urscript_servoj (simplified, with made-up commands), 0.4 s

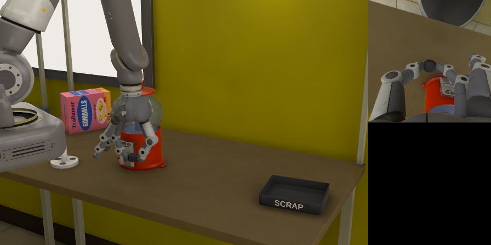R joints 15 25 26 136 -34 28 -95, 416 58 98, -1 0 -100, -53 85 0, 26, tips 0 -26 175, 30 101 174, 0 23 178, -30 106 172. Torso joints 728. Camera -275 -1084 591, 58 76 -29, 79 -61 -1
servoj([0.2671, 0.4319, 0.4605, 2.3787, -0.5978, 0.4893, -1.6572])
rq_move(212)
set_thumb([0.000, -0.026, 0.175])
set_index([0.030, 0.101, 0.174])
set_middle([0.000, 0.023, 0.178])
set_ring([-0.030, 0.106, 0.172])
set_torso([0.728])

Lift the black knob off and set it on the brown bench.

servoj([0.0971, 0.5659, 0.2529, 2.3936, -0.6979, 0.2791, -1.3996])
rq_move(237)
set_thumb([0.000, -0.005, 0.168])
set_middle([0.000, -0.009, 0.164])
set_ring([-0.030, 0.109, 0.170])
